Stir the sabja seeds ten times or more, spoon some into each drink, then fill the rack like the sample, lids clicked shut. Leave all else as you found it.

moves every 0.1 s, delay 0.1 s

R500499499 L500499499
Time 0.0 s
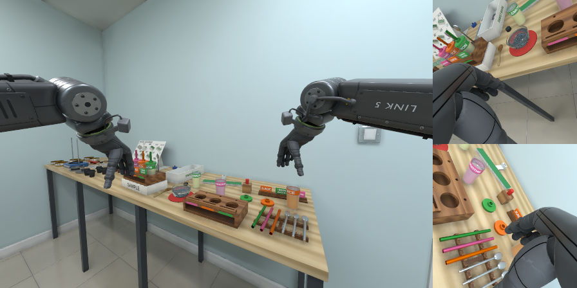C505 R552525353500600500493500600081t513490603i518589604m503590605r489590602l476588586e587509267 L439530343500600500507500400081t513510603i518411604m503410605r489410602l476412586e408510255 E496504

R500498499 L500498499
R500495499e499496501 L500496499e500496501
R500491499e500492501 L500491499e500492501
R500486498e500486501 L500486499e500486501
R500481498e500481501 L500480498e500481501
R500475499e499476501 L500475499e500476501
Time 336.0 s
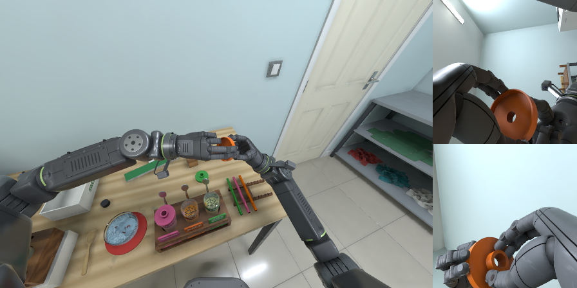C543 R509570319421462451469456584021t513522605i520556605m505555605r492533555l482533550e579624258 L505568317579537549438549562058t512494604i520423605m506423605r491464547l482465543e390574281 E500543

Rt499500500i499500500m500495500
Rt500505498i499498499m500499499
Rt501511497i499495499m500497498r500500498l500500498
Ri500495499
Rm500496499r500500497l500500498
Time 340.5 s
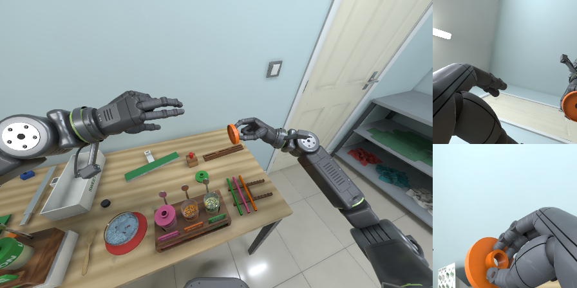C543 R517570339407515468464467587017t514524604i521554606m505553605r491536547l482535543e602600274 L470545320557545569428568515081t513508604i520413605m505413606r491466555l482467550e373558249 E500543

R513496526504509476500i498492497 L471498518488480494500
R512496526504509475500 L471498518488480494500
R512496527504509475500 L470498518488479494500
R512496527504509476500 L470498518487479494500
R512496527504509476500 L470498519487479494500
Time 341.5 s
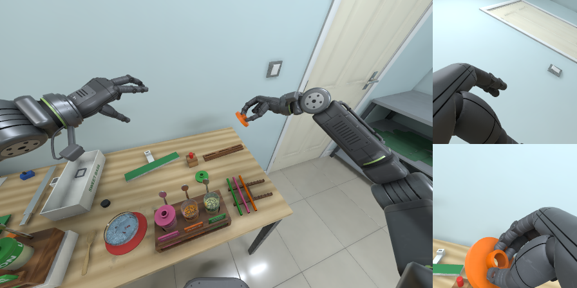C543 R527570361430571491468480592017t513524604i520554605m505553605r491536547l482535543e605576287 L447545335526563573447573456081t513508604i520413605m505413606r491466555l482467550e372553241 E500543

R510497526504509475500 L471498519488479494500
R510497526504509475500 L471501519488479494500
R510497527504509476500 L471505520487479494500
R510497527504509476500 L471512520487480495500
R510497527504509476500 L471520520487480495500
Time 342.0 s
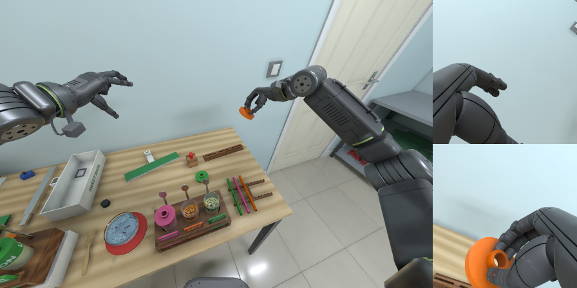C543 R532570374460592503474485595017t513524604i520554605m505553605r491536547l482535543e598565296 L433547344511575566472566430081t513508604i520413605m505413606r491466555l482467550e372554247 E500543

R509498526504508476500 L471531520488480495500
R508498526504508476500e478472516 L472540519488480495500
R508499524504507478500e479471513 L475542517490482495500e502506511
R508498521504507480500e481474511 L480538513491485496500e501505509
R506499513t500514496 L487525508494490498500
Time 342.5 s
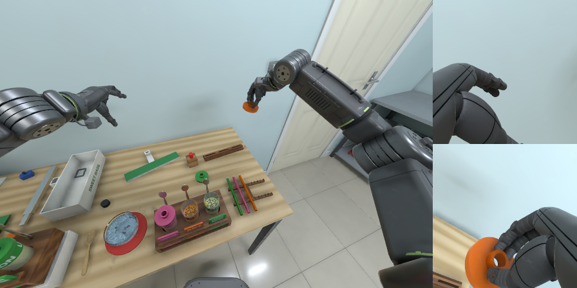C543 R536570384488599510479488597017t513524604i520554605m505553605r491536547l482535543e592556301 L423560351502583555494555417081t513508604i520413605m505413606r491466555l482467550e373556250 E500543

R503499506502503493500
R502499501t500511497i499493498m500495498
Rt500509498i500494499m500496499
hold
hold
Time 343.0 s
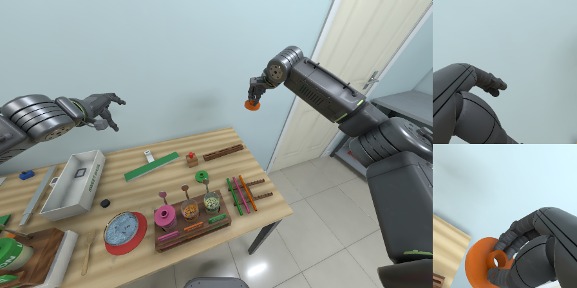C543 R537569387498599512482488598017t512524604i520554605m505553605r491536547l482535543e588552303 L420565352500585552500552415081t513508604i520413605m505413606r491466555l482467550e373557252 E500543

Rm500496498
hold
hold
hold
B498501500
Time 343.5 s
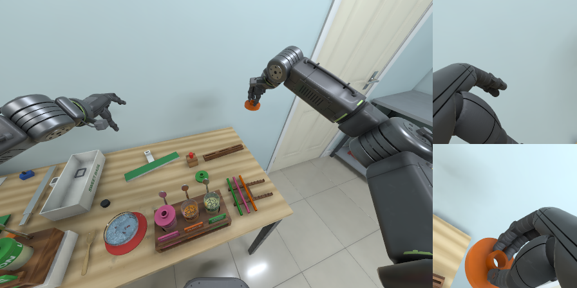C543 R537569387498599512482487598017t512524605i521554605m505553605r491536547l482535543e588552303 L420565352500585552500552415081t513508604i520413605m505413606r491466555l482467550e373557252 E500543

L501499499 B493505500
B485511500
Rt502510497 B477517500
B469522500
B462527500
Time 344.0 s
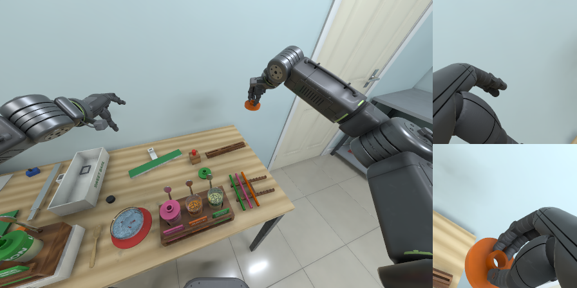C543 R537570386497599512482488598017t513524604i521554605m505553605r491536547l482535543e588552301 L420565351499586552500552414081t513508604i520413605m505413606r491466555l482467550e373556250 E500543

B455532500
B450535500
B447538501
B444540501
B442542500
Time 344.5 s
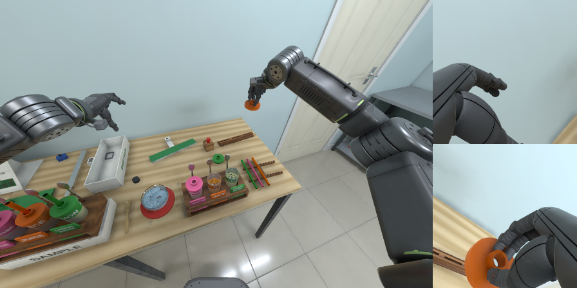C543 R537569386497599512482487598017t513524604i521554605m505553605r491536547l482535543e591552305 L420565352499585552500552415081t513508604i520413605m505413606r491466555l482467550e375556254 E500543

B441542500
B441542500
B443540501
B446539500
B450536500
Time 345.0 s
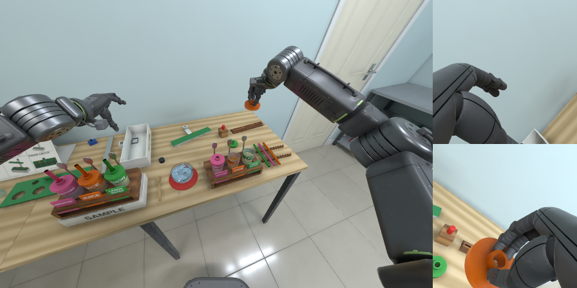C543 R537569387498599512482487597017t513524604i521554605m505553605r491536547l482535543e591553306 L420565352500585552500552415081t513508604i520413605m505413606r491466555l482467550e376557255 E500543

B455532500
B461528501
B467523500
B474518500
B483512500
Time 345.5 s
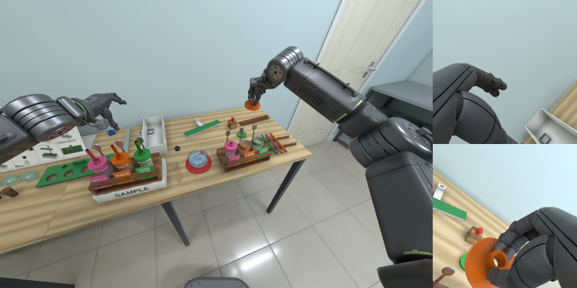C543 R538569387498599512482487597017t513524604i521554605m505553605r491536547l482535543e589553304 L421565353500585552500552415081t513508604i520413605m505413606r491466555l482467550e374557253 E500543

L503499500 B491507500
hold
hold
hold
Rt502510498i498494498
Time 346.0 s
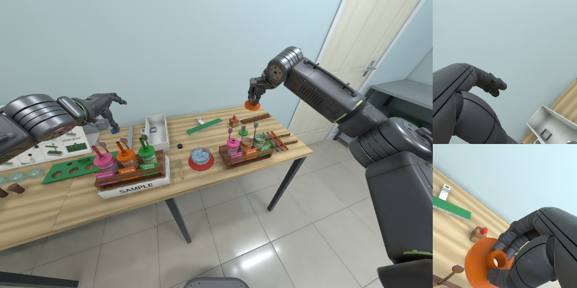C543 R537570387498599512482488598017t513524604i521554605m505553605r491536547l482535543e588553303 L420565353500586552500552414081t513508604i520413605m505413606r491466555l482467550e374557252 E500543

hold
hold
hold
hold
R502506483500503500500e512498493
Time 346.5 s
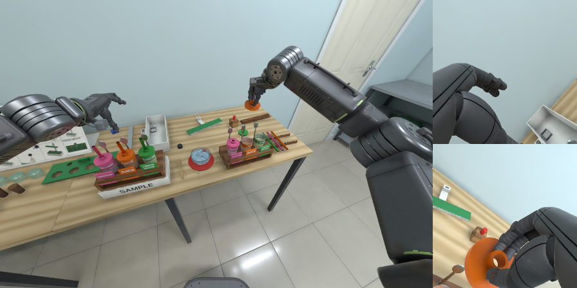C543 R537569387498599512482487598017t514524605i520554605m505553605r491536547l482535543e588552303 L420565352500585552500552415081t513508604i520413605m505413606r491466555l482467550e374557252 E500543

R501512466500507500500e525493485
R502523453500513500500e531487480
R502531452500517500500t500512497i499493498e527483481 L501498497
R503542468499521500500t500513496i499492497e511486491
R502547490499524501500t501514495m500495498e493487503
